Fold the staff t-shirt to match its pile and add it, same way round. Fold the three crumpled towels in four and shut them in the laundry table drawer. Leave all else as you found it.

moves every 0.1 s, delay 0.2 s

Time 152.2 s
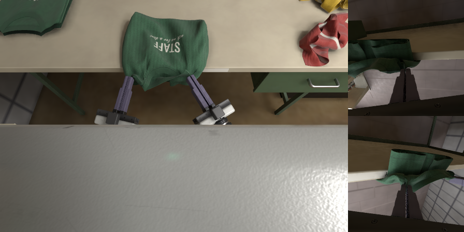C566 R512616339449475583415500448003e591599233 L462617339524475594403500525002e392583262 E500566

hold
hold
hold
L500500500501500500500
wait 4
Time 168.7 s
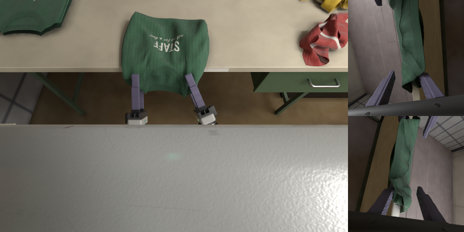C566 R511621344460454579500414450055e579598259 L467621344501450587500587550057e423598263 E500566

L500500500500500500497
R500500500500500500497 L500500500500500500497
L500500500500500500497
R500500500500500500497 L500500500500500500497
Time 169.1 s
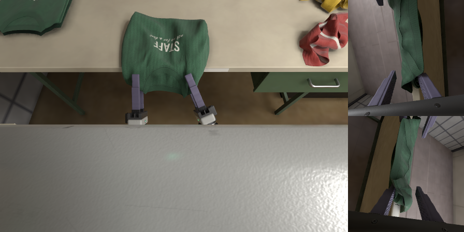C566 R511621344460454579500414450049e579598259 L467621344501450587500587550051e423598263 E500566

L500499500500500500497
R500500500500500500497 L500499500500500500497
L500500500500500500497
R500500500500500500497 L500500500500500500497
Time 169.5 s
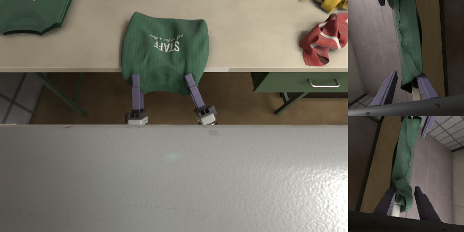C566 R511621344460454579500413450043e579598259 L467621344501450587500587550045e423598263 E500566

L500500500500500500497
R500500500500500500497 L500500500500500500497
L500500500500500500497
R500500500500500500497 L500500500500500500497
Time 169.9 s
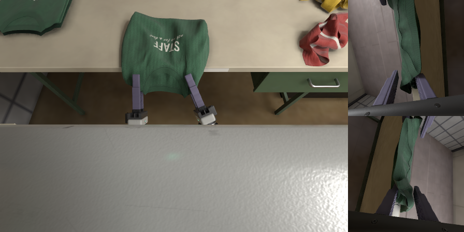C566 R511621344460454579500413450037e579598259 L467621344501450587500587550039e423598263 E500566

L500500500500500500497
R500500500500500500497 L500500500500500500497
L500500500500500500497
R500500500500500500497 L500500500500500500497
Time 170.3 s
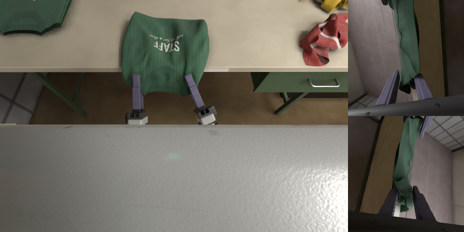C566 R511621344460454579500413450031e579598259 L467621344501450587500587550033e423598263 E500566

L500500500500500500497
R500500500500500500497 L500500500500500500497
L500500500500500500497
R500500500500500500497 L500500500500500500497
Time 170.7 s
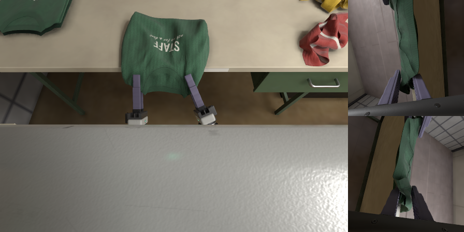C566 R511621344460454579500413450025e579598259 L467621344501450587500587550028e423598263 E500566

L500500500500500500497
R500499500500500500497 L500500500500500500497
L500500500500500500497
R500500500500500500497 L500500500500500500497
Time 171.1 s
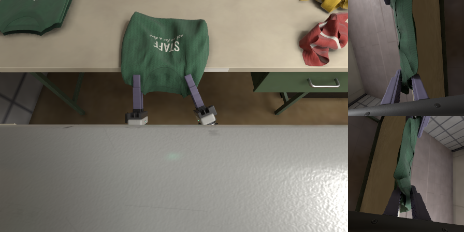C566 R511621344460454579500413450019e579598259 L467621344501450587500587550022e423598263 E500566

L500500500500500500497
R500500500500500500497 L500500500500500500497
L500500500500500500497
R500500500500500500497 L500500500500500500497
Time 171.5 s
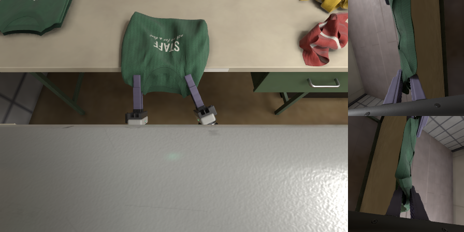C566 R511621344460454579500413450014e579598259 L467621344501451587500587549016e423598263 E500566

L500500500500500500497
R500500500500500500497 L500500500500500500497
L500500500500500500497
R500500500500500500497
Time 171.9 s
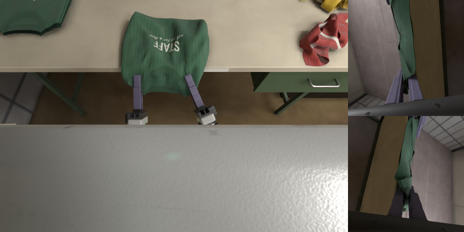C566 R511621344460454579500413450010e579598259 L467621344501451587500587549010e423598263 E500566

L500500500500500500497
hold
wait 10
R500495500497500500500 L500495500498499500500
R500489500495500500500 L499489500496499500500
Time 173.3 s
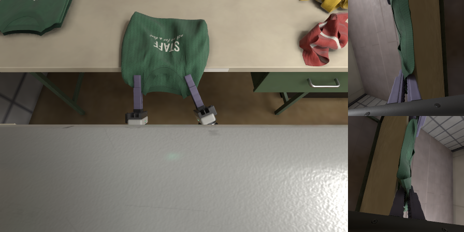C566 R511621344460454579500413450008e579598259 L467621344501451587500587549006e423598263 E500566

R500487499494500500500 L500486499494500500500
R500487499494500500500 L500487499494501500500
R500486499494500499500 L500487499495500500500
R500487500494500499500 L500487500495500500500
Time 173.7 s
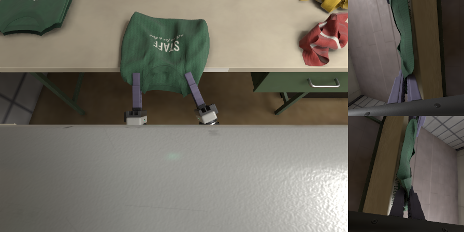C566 R511617344460460583500410457008e588596257 L467616344500457590500590543006e414595263 E500566

R500486502495500500500 L500486502495500500500
R500485504495500500500 L500486504495500500500
R500486505495500500500 L500486505495500500500
R500486506495500501500 L500485505495500500500
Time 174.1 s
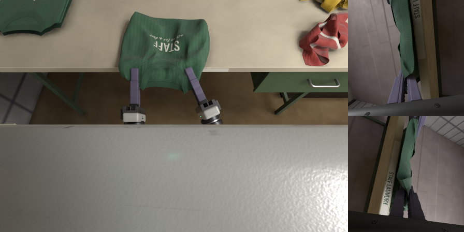C566 R511611344460468586499406465008e595593255 L467610344500464593500593536006e407592263 E500566

R500485506495500500500e511493502 L500485506495500500500e488490505
R500484505495500500500 L500485506495500500500
R501486505494500500500 L500486505495500500500
R500486505494500500500 L500486505495500500500
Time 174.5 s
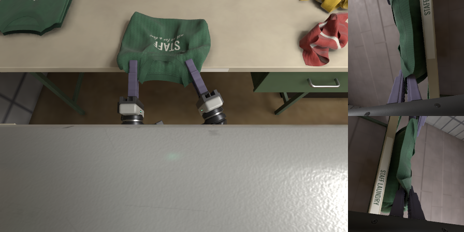C566 R511604347460475588499404472008e599590255 L467604347500472596500596528006e402588265 E500566

R500485505495500500500 L500485505494500500500
R500487505495500500500 L500486505495500500500
R500492503 L500492503497500500500
R500497501 L500498501
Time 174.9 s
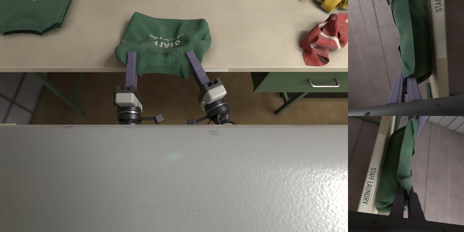C566 R511598349460483590500402481008e602588255 L467597349500481598500598519006e398585266 E500566

hold
hold
hold
hold
hold
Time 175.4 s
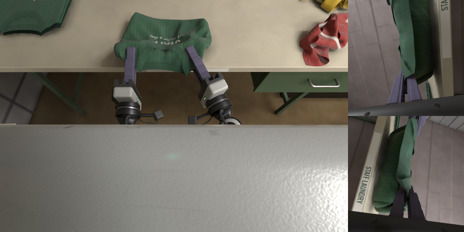C566 R511596350460484590499402482008e602588255 L467596350500482598500598518006e398585266 E500566

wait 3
R500489505497500500500 L500489506497500500500
R500479510495500500500 L500478511495500500500
R500474512494499500500 L500474513494500500500e492486510
R500475512494499500500 L500476512494501500500e493486511
R500475512495500500500 L500475512495501500500e495488510
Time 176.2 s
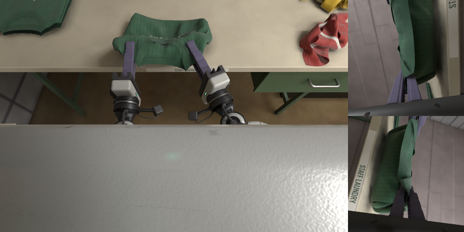C566 R511590353460488591500401487008e604586257 L468590353500487599500599513006e396581269 E500566

R500475513495500500500 L500476512495500500500e497489511
R501475513494500501500 L500475513494500500500
R501476512494500501500 L500475513494500500500
R500476512494500500500e504479521 L500475512495500500500
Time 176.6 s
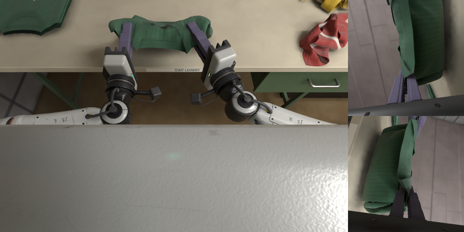C566 R511579358460496591500400495008e606580265 L468579358501495600500600505006e394576274 E500566

R500475512495500500500e504477522 L500475512495500500500
R500475511495500500500e502480519 L500475511495500500500
R500474510496500500500e501481517 L500474510496500500500
R500473509496500500500 L500473509496500500500
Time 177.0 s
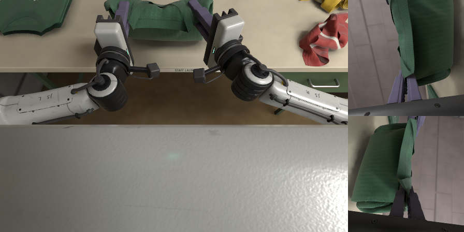C566 R511568363460503592500400504008e607571273 L468568364501504600500600496006e394571279 E500566

R500474509496500500500 L500474509496500500500
R500474509496500500500 L500474509496500500500
R500473509496500500500 L500474509496500500500
R500473510496500500500 L500473509497500500500
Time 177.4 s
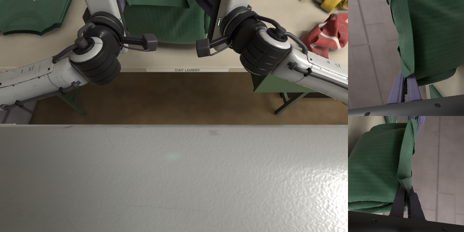C566 R511557368460509591500400510008e607562280 L468557368501510600500600490006e396565285 E500566

R500474510497500500500 L500473510497500500500
R501474509497500500500 L500474510496500500500e505480514
R501474509496500500500 L500474509496500500500
R500473509496500500500 L500473509496500500500
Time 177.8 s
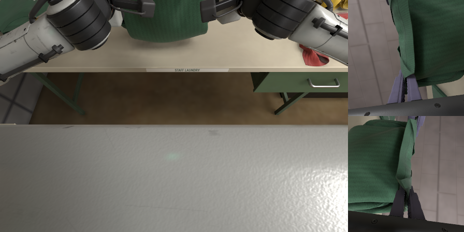C566 R511546371460513591500401515008e607556285 L468546372501514599499599486006e397560289 E500566

R500475509496500500500 L500475508496500500500
R500485505 L500485505
R500495501
hold
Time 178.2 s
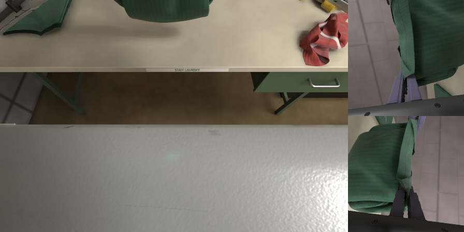C566 R511534376460519590501402521008e605545290 L468534376501521598499598479006e401550295 E500566

hold
hold
hold
E500499
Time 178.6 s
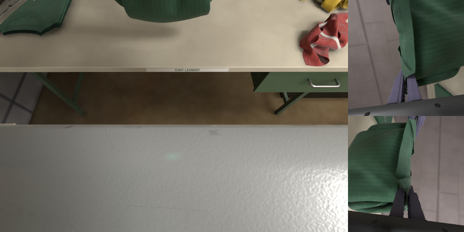C566 R511534376460519590501402521008e605545290 L468533376501521598499598479006e400550295 E500566

E500484
E500457
E500429
E500415
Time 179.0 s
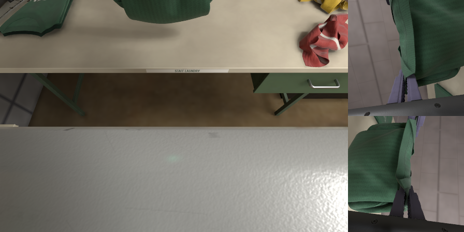C564 R511534375460519590501402521008e605546289 L468534375501521598499598479006e400551294 E500564

E500424
E500451
hold
hold
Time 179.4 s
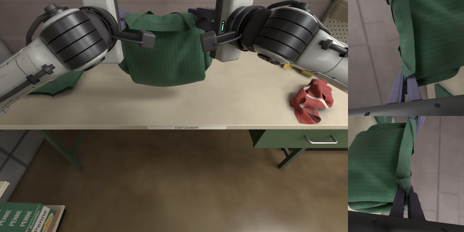C545 R511540370460519590501402521008e605552284 L468540370501521598499598479006e400557289 E500545

hold
hold
hold
hold
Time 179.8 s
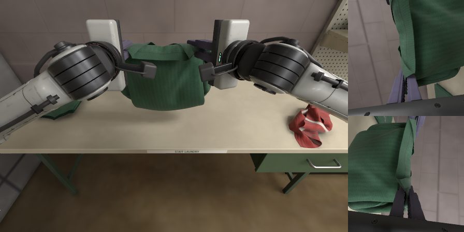C542 R511541369460519590501402521008e605553283 L468541369501521598499598479006e400558288 E500542

hold
B501500501
B501500509
B500500524
R498500500 L498500500 B499500540
B500500552
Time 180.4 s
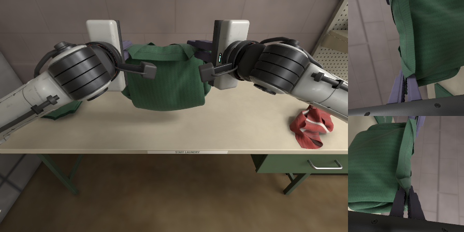C542 R511541369460519590501402521008e604553285 L468541369501521598499598479006e399558287 E500542

B500500561
R500500501 L499500500 B500500567
B500500569
R499499499 B500500567
